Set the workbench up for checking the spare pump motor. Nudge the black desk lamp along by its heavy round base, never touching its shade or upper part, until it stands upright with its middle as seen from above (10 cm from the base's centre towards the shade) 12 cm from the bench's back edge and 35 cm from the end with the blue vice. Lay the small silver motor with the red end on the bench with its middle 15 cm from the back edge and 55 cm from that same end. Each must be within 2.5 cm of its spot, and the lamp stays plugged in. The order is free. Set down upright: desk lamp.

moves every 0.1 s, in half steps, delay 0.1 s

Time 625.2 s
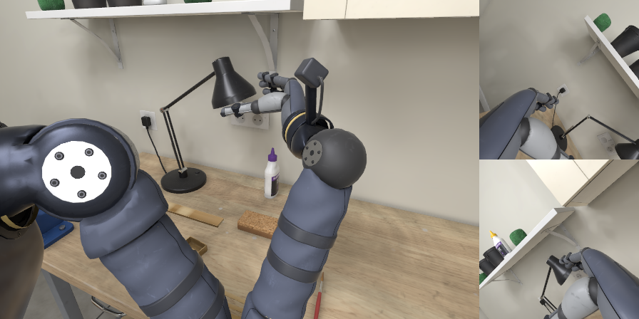C527 R503531374421507560556470577096t515488623i521606624m504606625r487607622l472604602e498608305 L356543394589510545546484413096t515512623i521394624m504394625r487393622l472396602e315607315

hold
Rm500498500
Ri498500500m500481499r500489501l500498501
Ri496500500m500456485r500458494l502476507
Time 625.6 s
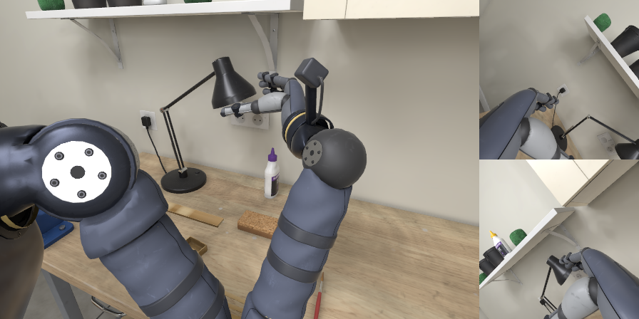C527 R503531374421507560556470577096t515488623i521606624m504600625r487604622l472604603e498608305 L356543394589510545546484413096t515512623i521394624m504394625r487393622l472396602e315607315

Ri495500500m502446462r502437467l506446496
Rm502461457r503452448l507440467
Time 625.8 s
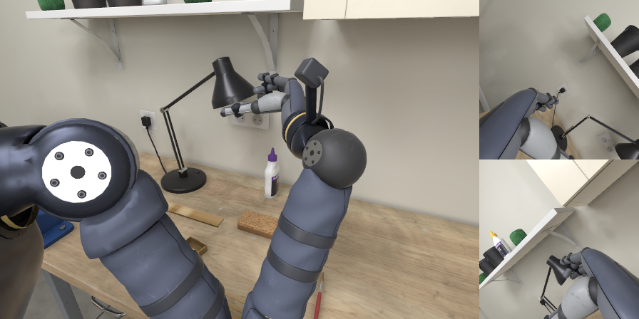C527 R503531374421507560556470577079t515488623i517606624m504559607r488560612l475574609e498608305 L356543394589510545546484413096t515512623i521394624m504394625r487393622l472396602e315607315

Ri498500500m502485471l504464455
R500500500m501496488l501491467
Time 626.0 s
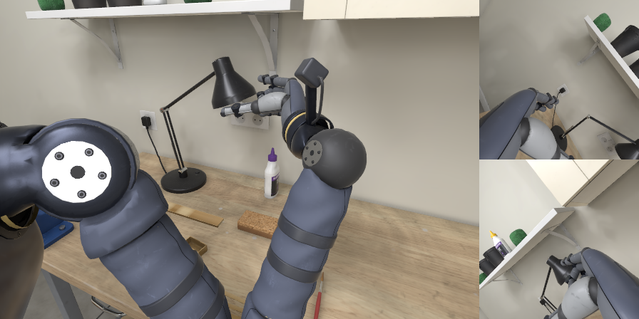C527 R503531374421507560556470577071t515488623i516604624m506544581r490540574l479537575e498608305 L356543394589510545546484413096t515512623i521394624m504394625r487393622l472396602e315607315

Rm500499494l500501488
Rm500500496r500500495l501501495
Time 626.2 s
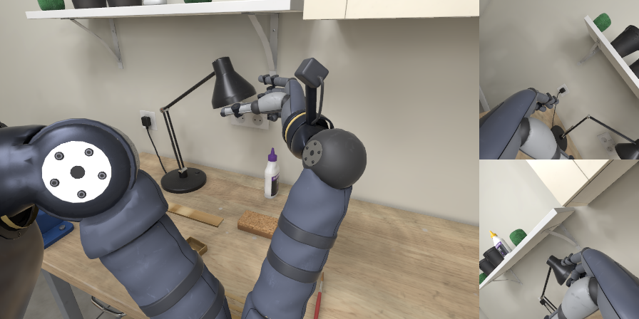C527 R503531374421507560556470577072t515488623i515605624m506543577r490540570l478538563e498608305 L356543394589510545546484413096t515512623i521394624m504394625r487393622l472396602e315607315

R502502502l501501496
R514508510498500498500r500500498l501500498
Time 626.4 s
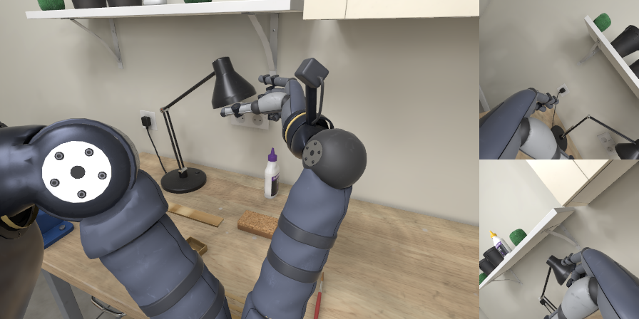C527 R503531374421507560556470577072t515488623i515606624m506544575r490540567l479539560e498608305 L356543394589510545546484413096t515512623i521394624m504394625r487393622l472396602e315607315

R534522524493502495500r500500499l500500499e513490490
R554542539489504491500e520484481
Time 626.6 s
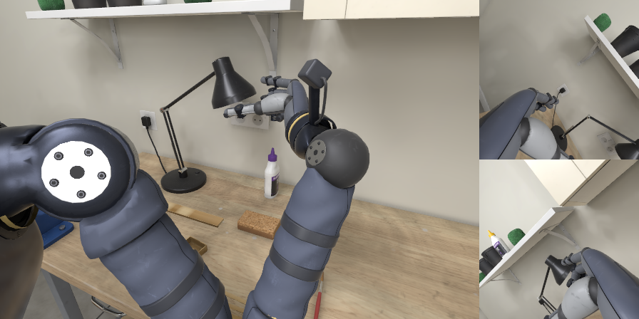C527 R506534376421509561556471578072t515488623i515606624m506544575r490540567l479539560e499607304 L356543394589510545546484413096t515512623i521394624m504394625r487393622l472396602e315607315

R570564553484506486500e523478477
R583588561479506483500e529474476
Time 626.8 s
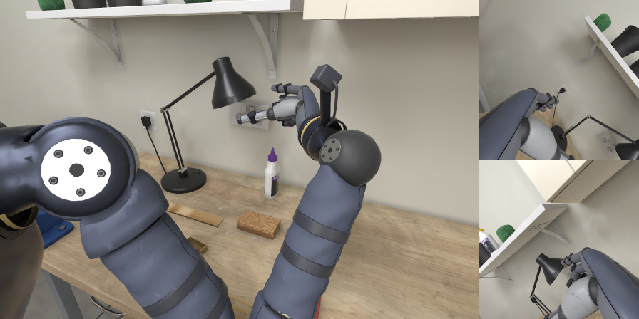C527 R514540382423516561556473578072t515488623i515606624m506544575r490540566l479539560e502605302 L356543394589510545546484413096t515512623i521394624m504394625r487393622l472396602e314607315

R590618564473506480500e531468474
R591644562466506474500e533466473
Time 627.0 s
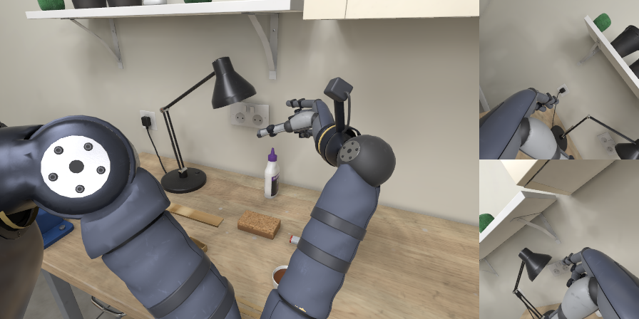C527 R523553389425528560555476580072t515488623i515606624m506544575r490540566l479539560e505602300 L356543394589510545546484413096t515512623i521394624m504394625r487393622l472396602e315607315

R587666548460506471500e533462473
R580678527457502470500e531462476
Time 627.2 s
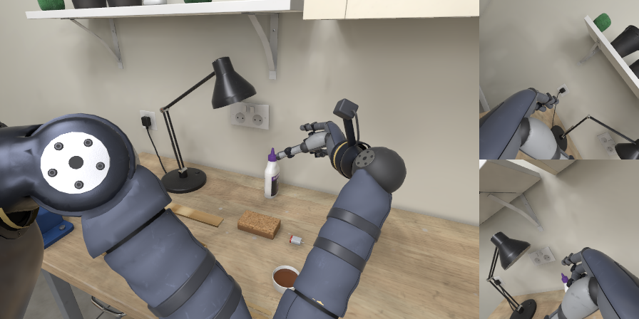C527 R533571395429543556554482582072t515488623i515606624m506544575r490540566l479539560e509598297 L356543394589510545546484413096t515512623i521394624m504394625r487393622l472396602e314607315

R573676504457498468500e527464478
R562660483459496469500e524466481
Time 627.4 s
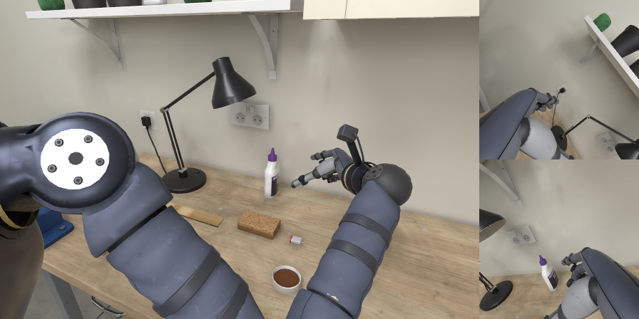C527 R541591395435559547552489585072t515488623i515606624m506544575r490540566l479539560e512594295 L356543394589510545546484413096t515512623i521394624m504394625r487393622l472396602e314607315

R548634471464496475500e518472483
R534600471473496481500e512480488
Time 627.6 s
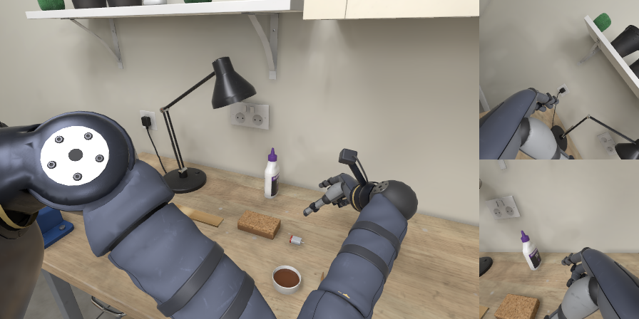C527 R547607392440571537549496587072t515488623i515606624m506544575r490540566l479539560e514591294 L356543394589510545546484413096t515512623i521394624m504394625r487393622l472396602e315607315

R521560479484498488500e509486493
R509524491493500493500e503494495
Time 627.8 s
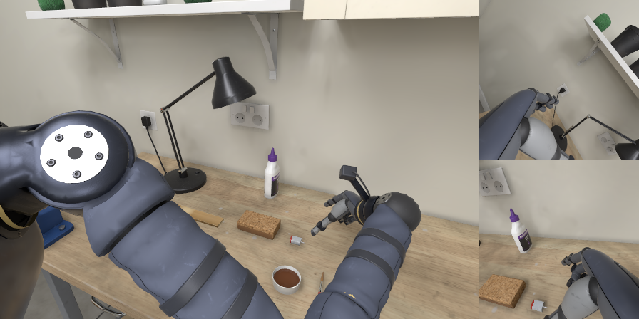C527 R550614389443575532548499588072t515488623i515606624m506544575r490540566l479539560e515589293 L356543394589510545546484413096t515512623i521394624m504394625r487393622l472396602e315607315

R502506498
hold
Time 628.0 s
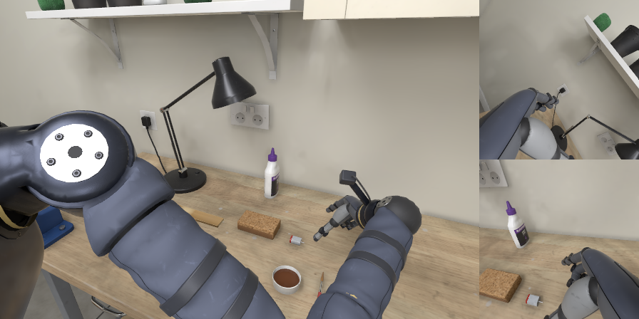C527 R550615389444576531548500588072t515488623i515606624m506544575r490540566l479539560e515589293 L356543394589510545546484413096t515512623i521394624m504394625r487393622l472396602e315607315

hold
R485516506t500502501i500498501
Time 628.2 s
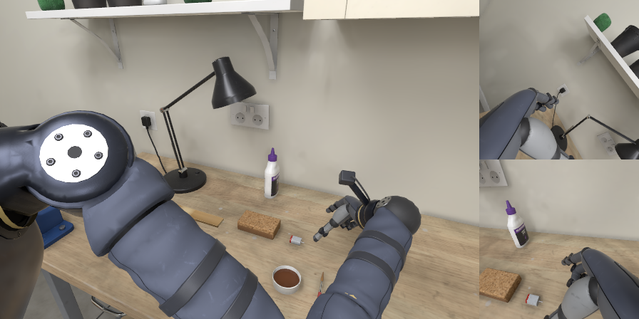C527 R550615389444577531548500588072t515488623i515606624m506544575r490540566l479539560e515589293 L356543394589510545546484413096t515512623i521394624m504394625r487393622l472396602e315607315

R470534514t500510502i500490502
R459548522t500512501i500488501
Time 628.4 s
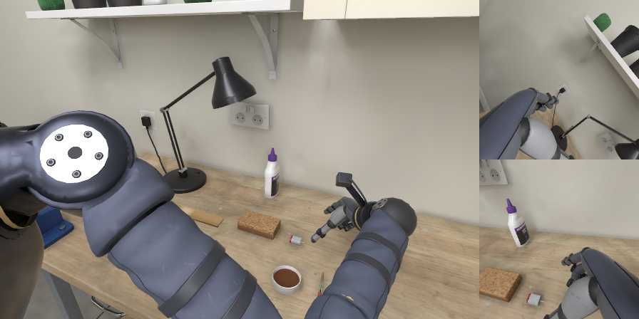C527 R547619390444577531548500588067t515491624i515601625m506544575r490540566l479539560e513591293 L356543394589510545546484413096t515512623i521394624m504394625r487393622l472396602e315607315

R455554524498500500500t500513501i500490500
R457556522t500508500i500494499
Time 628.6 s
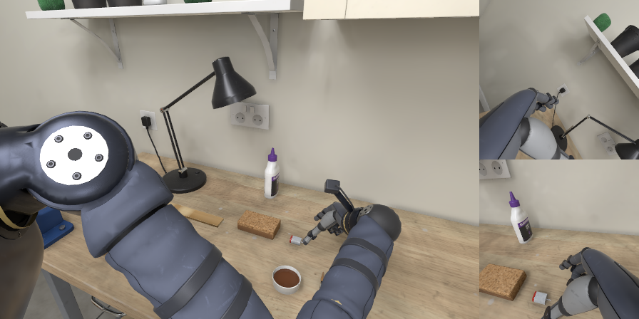C527 R542625393444577531548500588053t515500626i515592626m506544575r490540566l479539560e511594293 L356543394589510545546484413096t515512623i521394624m504394625r487393622l472396602e315607315

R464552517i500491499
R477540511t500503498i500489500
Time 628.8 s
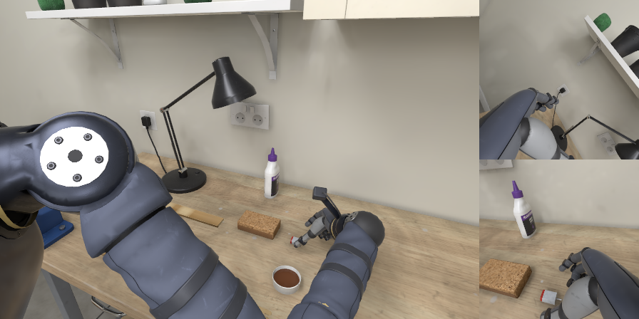C527 R538631395444577530548501588047t515504625i515588626m506544575r490540566l479539560e508597294 L356543394589510545546484413096t515512623i521394624m504394625r487393622l472396602e315607315

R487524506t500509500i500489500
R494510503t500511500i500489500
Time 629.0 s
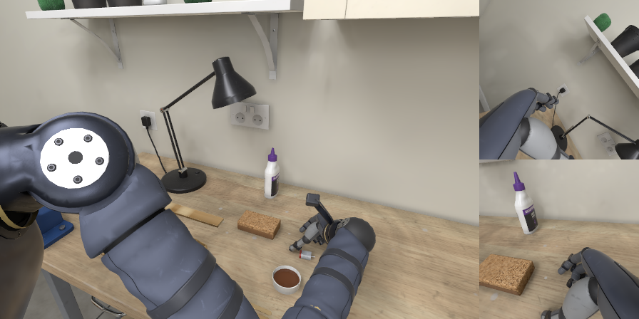C527 R536634396444577530548501588039t515507624i515580626m506544575r490540566l479539560e507598294 L356543394589510545546484413096t515512623i521394624m504394625r487393622l472396602e315607315

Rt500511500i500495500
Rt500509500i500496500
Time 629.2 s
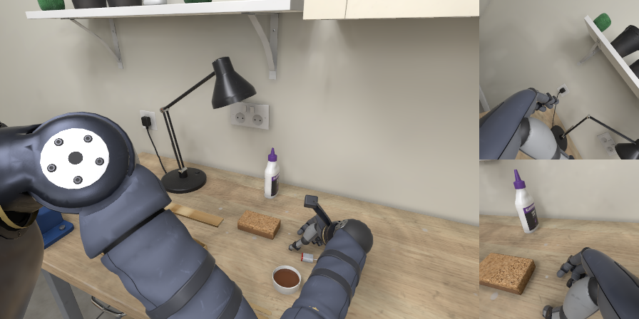C527 R536634396444577530548501588029t516515625i515574626m506544575r490540566l479539560e507598294 L356543394589510545546484413096t515512623i521394624m504394625r487393622l472396602e315607315

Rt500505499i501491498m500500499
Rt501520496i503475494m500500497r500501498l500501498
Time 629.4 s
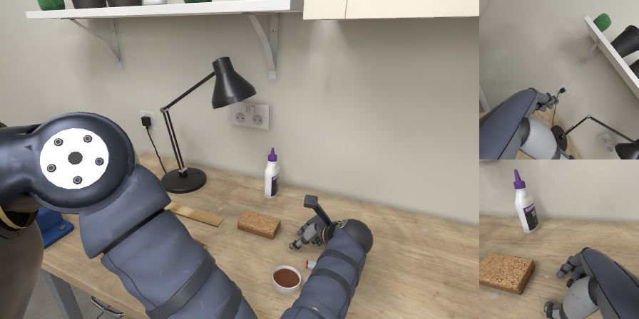C527 R536634396444577530548501588023t516519624i516571625m506544574r490540566l479539560e507598294 L356543394589510545546484413096t515512623i521394624m504394625r487393622l472396602e315607315

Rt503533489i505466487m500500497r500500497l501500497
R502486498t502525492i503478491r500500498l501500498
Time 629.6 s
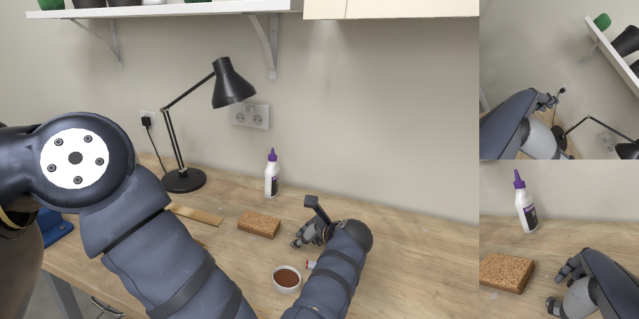C527 R536634396444577530548501588000t517537620i518549619m506544572r490540564l479539558e507598294 L356543394589510545546484413096t515512623i521394624m504394625r487393622l472396602e315607315

R505460495t500499500i500506502m500500501r499500500l500500501
R519436489497498505500t499482504i498525506m500500502r500500502l500500502
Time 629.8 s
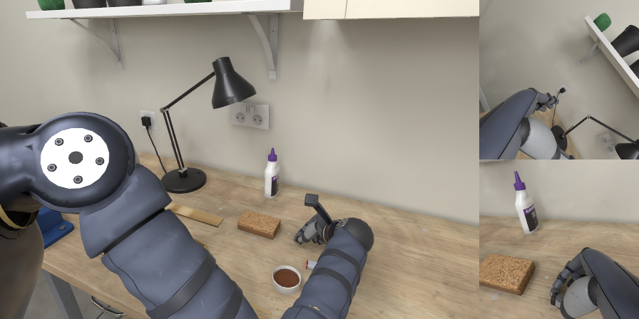C527 R537630395444577530548501588000t517538620i519550619m506544572r490540564l479539557e508597294 L356543394589510545546484413096t515512623i521394624m504394625r487393622l472396602e315607315

R535420479493498511500t498476504i496530506m500500502r500500502
R553428460490494517500l500500501
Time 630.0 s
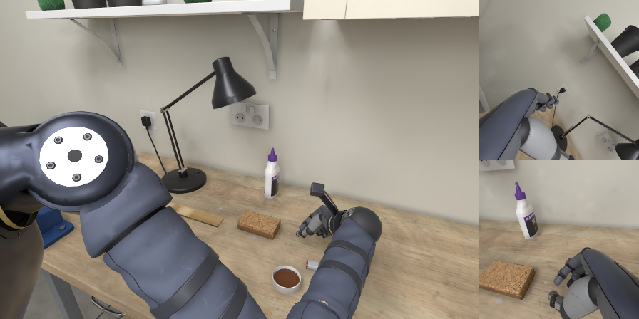C527 R540622393441575528547504588019t516523623i516571624m506544573r490540565l479539559e512593293 L356543394589510545546484413096t515512623i521394624m504394625r487393622l472396602e315607315

R570452438491488521500i499509501m500500501
R572474423499486518500
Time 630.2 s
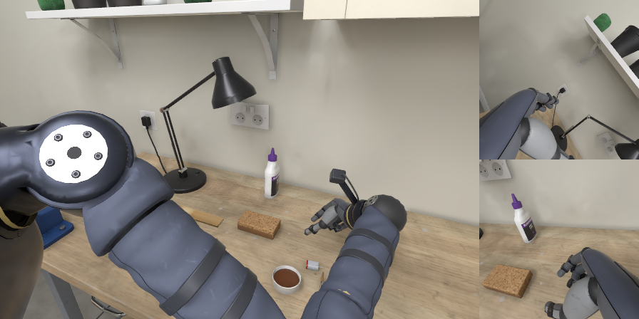C527 R547616386434572523543511589031t515515624i515579625m506544574r490540566l479539559e517588294 L356543394589510545546484413096t515512623i521394624m504394625r487393622l472396602e315607315

R557490417511484509500
R536502426518484501500
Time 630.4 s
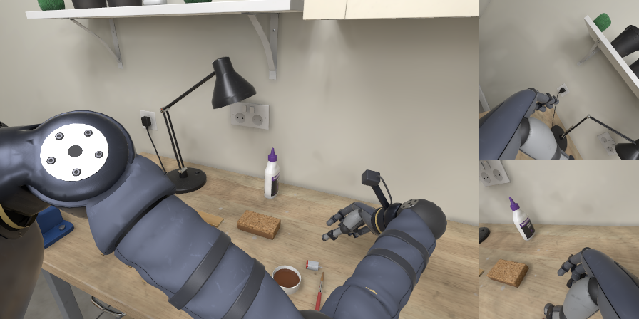C527 R554614378430568522538510592033t515514624i515580625m506544574r490540566l479539559e519586295 L356543394589510545546484413096t515512623i521394624m504394625r487393622l472396602e315607315

R522506442518486498500
R511504464512492496500
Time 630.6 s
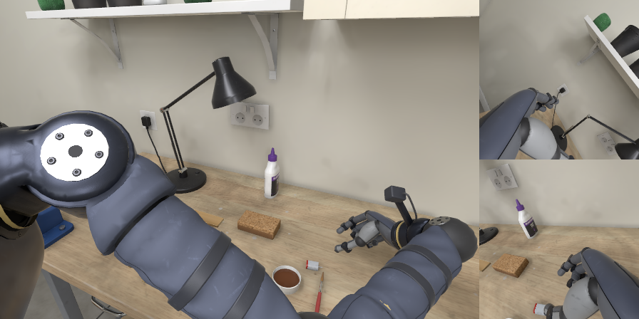C527 R556615371429567523533503594033t515514624i515580625m506544574r490540566l479539559e518586294 L356543394589510545546484413096t515512623i521394624m504394625r487393622l472396602e315607315

R504502485
hold
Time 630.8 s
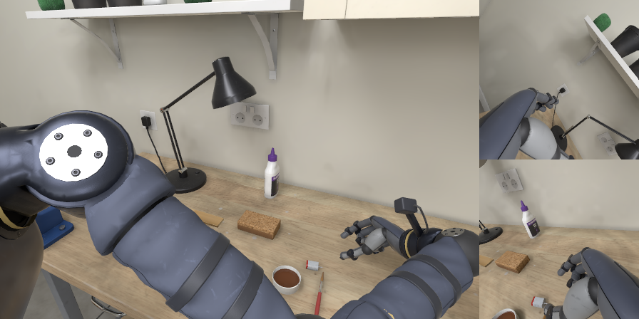C527 R557615369430567524532500595033t515514624i515580625m506544574r490540566l479539559e518586294 L356543394589510545546484413096t515512623i521394624m504394625r487393622l472396602e315607315

hold
R489514506t500505500i500496500
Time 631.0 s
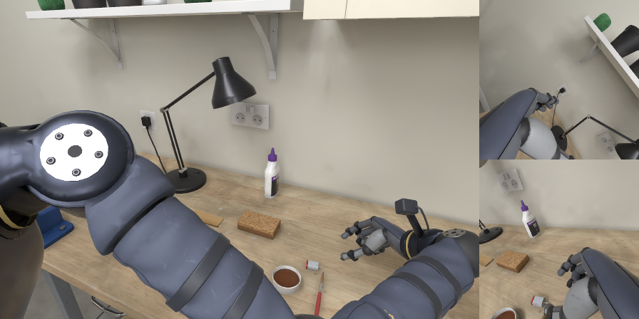C527 R557615369430567523532500595033t515514624i515580625m506544574r490540566l479539559e518586294 L356543394589510545546484413096t515512623i521394624m504394625r487393622l472396602e315607315

R477528509t500506500i500495500
R467536511i500495500
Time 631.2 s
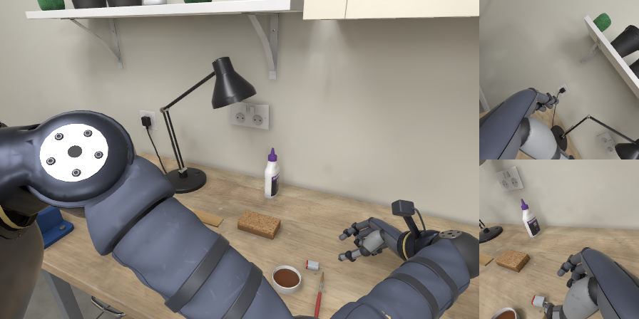C527 R555618370430567523532501595027t515518624i515576625m506544574r490540566l479539559e516588293 L356543394589510545546484413096t515512623i521394624m504394625r487393622l472396602e315607315

R463540511t500504500i500496500
R461542513t501508499i501491499m500500499
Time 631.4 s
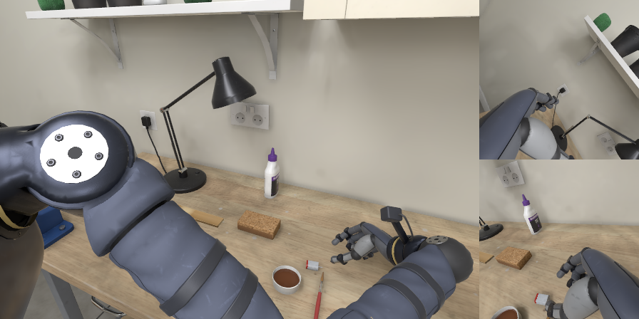C527 R551622371430567523532501595024t515520624i515574625m506544574r490540566l479539559e513591293 L356543394589510545546484413096t515512623i521394624m504394625r487393622l472396602e315607315

R463544513t500501500i500498500m499500500
R469544510t501507499i501492499m500500499
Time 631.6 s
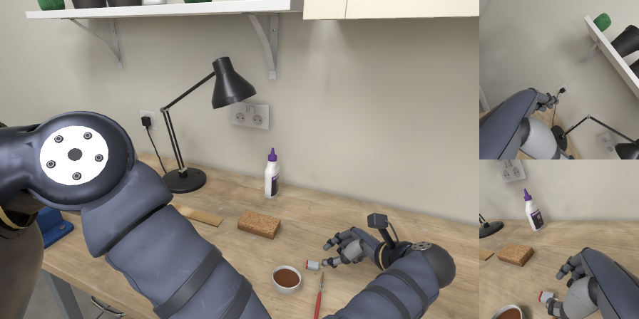C527 R547627373430567523532501595018t515524624i516569625m506544574r490540566l479539559e511594293 L356543394589510545546484413096t515512623i521394624m504394625r487393622l472396602e315607315

R475540510t500498501i499503501m500500501
R482530504
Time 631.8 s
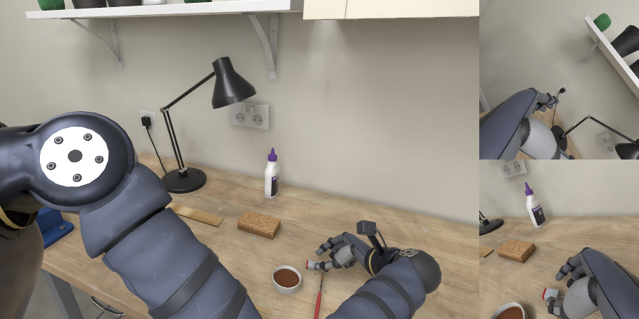C527 R544632374430567523532501595015t516526624i516568625m506543574r490540566l479539559e509596293 L356543394589510545546484413096t515512623i521394624m504394625r487393622l472396602e315607315

R490518503i499504500
R496508501
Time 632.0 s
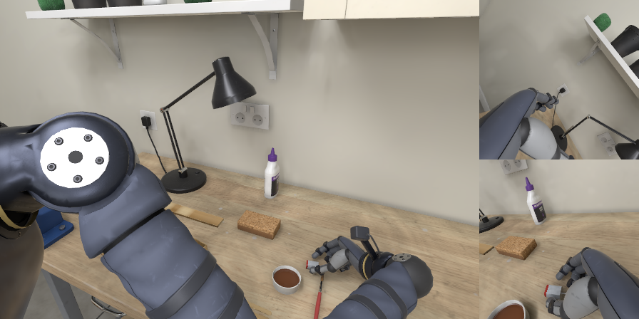C527 R543634374430567523532500595020t515523625i515572626m506544575r490540566l479539559e508597293 L356543394589510545546484413096t515512623i521394624m504394625r487393622l472396602e315607315

Rt500499500
hold
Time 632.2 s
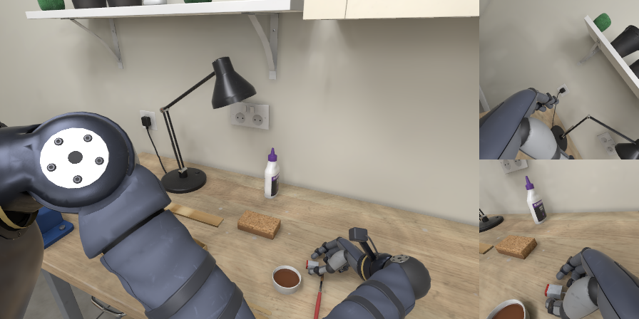C527 R543634374430567523532501595020t516522624i515572625m506544575r490540566l479539559e507597293 L356543394589510545546484413096t515512623i521394624m504394625r487393622l472396602e315607315

hold
Rt499504500i500497500
Rt499511500i500489500
Rt499503500i500495500
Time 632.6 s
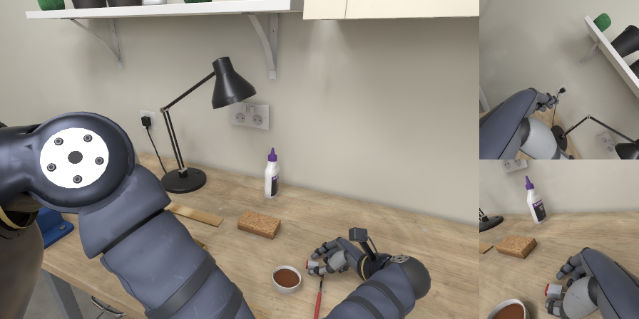C527 R543634374430567523532501595018t516524625i515570625m506544575r490540566l479539559e507597293 L356543394589510545546484413096t515512623i521394624m504394625r487393622l472396602e315607315

Rt500507499i501494499m500500498r500501499l500500499
Rt500511497i501491497m500500497r500500497l501500497
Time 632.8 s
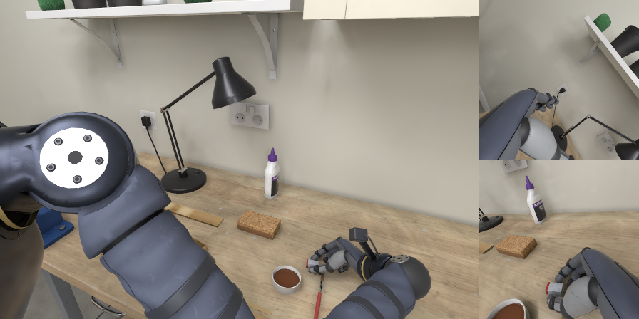C527 R543634374430567523532501595011t516529625i515565625m506544575r490540566l479539559e507597293 L356543394589510545546484413096t515512623i521394624m504394625r487393622l472396602e315607315

Rt500513497i501489497m500500497r500500497
Rt500506499i500495499m500500497r500500497l501501497
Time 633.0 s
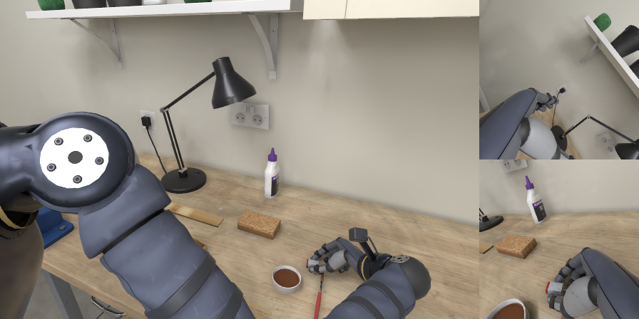C527 R543634374430567523532501595007t516531624i516563625m506544572r490540564l479539557e507597293 L356543394589510545546484413096t515512623i521394624m504394625r487393622l472396602e315607315

Ri501495499m500500497r500500497
Rt500506498m500500497r500500497l500500498
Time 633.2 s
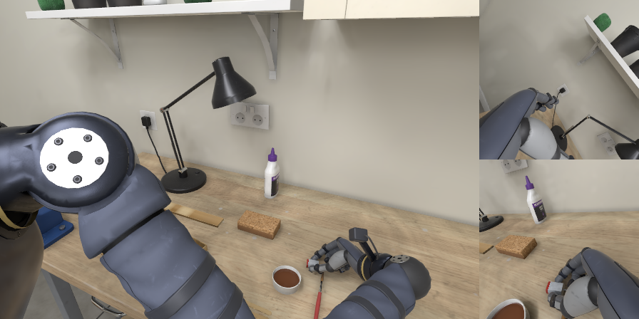C527 R543634374430567523532501595007t516531624i515563625m506544570r490540561l479540555e507597293 L356543394589510545546484413096t515512623i521394624m504394625r487393622l472396602e315607315

Rm500500497r500500497l500500498
Rt500507498i501493498m500500497l500500498
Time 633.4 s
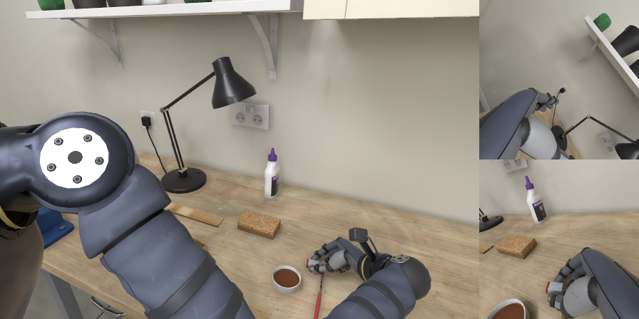C527 R543634374430567523532501595007t516531624i516563625m506544568r490540560l479540554e507597293 L356543394589510545546484413096t515512623i521394624m504394625r487393622l472396602e315607315

R500498500
R500482500m500500497r500501498l500501498e507490493
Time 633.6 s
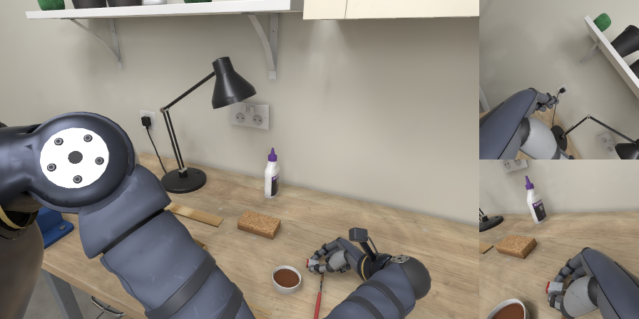C527 R543634374430567523532501595007t515531624i516563625m506544566r490540559l479540553e507597293 L356543394589510545546484413096t515512623i521394624m504394625r487393622l472396602e315607315

R500462500t501508498i501492498m500500497
R498440500
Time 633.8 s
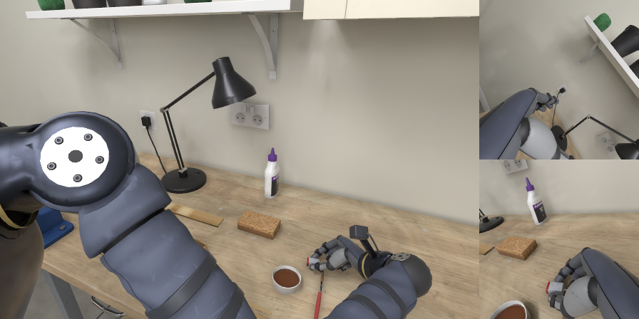C527 R543630374430567523532501595007t515531624i516563625m506544564r491541557l479541552e508595291 L356543394589510545546484413096t515512623i521394624m504394625r487393622l472396602e315607315

R496422503m500501498r499501499l500501499
R490408516t501509498i501491498
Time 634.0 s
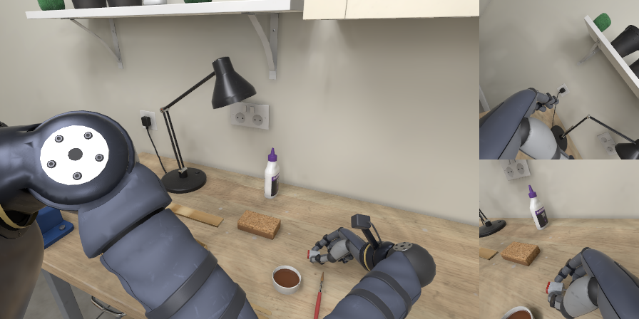C527 R542622374430567523532501595007t516531624i516563625m506544563r490541557l478541551e509593290 L356543394589510545546484413096t515512623i521394624m504394625r487393622l472396602e315607315

R480404533502504502500t501510497r499502499
R464424560502508502500t501511497i501489497
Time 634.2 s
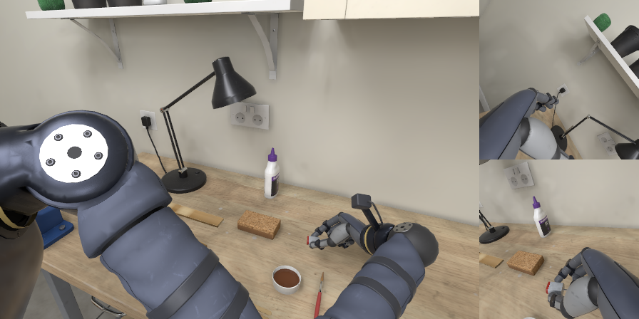C527 R540612378430567524533500594007t516532624i516563625m506545562r490542556l478542551e511591289 L356543394589510545546484413096t515512623i521394624m504394625r487393622l472396602e315607315

R448448580500512500500t501512497i502488496
R440464591500514500500i502487496
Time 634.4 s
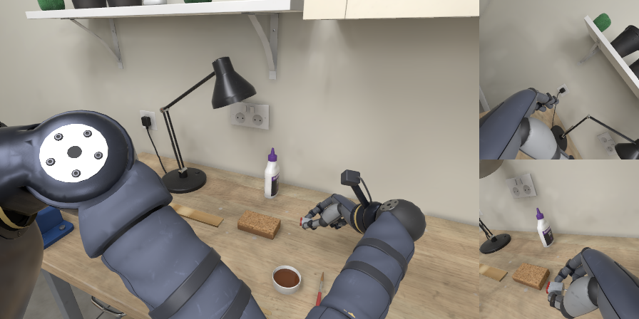C527 R535606386431567527537500593007t516532624i515563625m506545562r490543556l478542551e512591290 L356543394589510545546484413096t515512623i521394624m504394625r487393622l472396602e315607315

R440470593500514502500t501513496i502486495e511502525
R438480595500514502500t501515495i502485495
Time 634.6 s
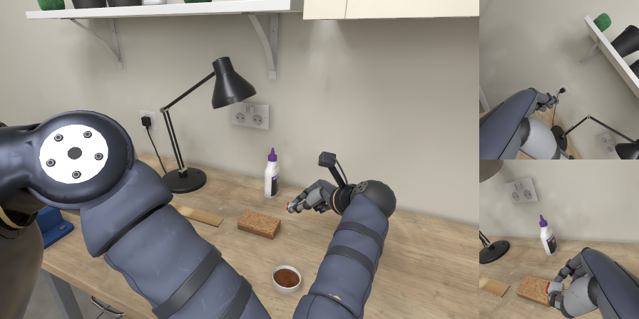C527 R528602397432567531542501591007t516532624i516562625m506545562r490543556l478542551e513592293 L356543394589510545546484413096t515512623i521394624m504394625r487393622l472396602e315607315

R438490595500516500500t501517495i502484495
R438498595502516500500
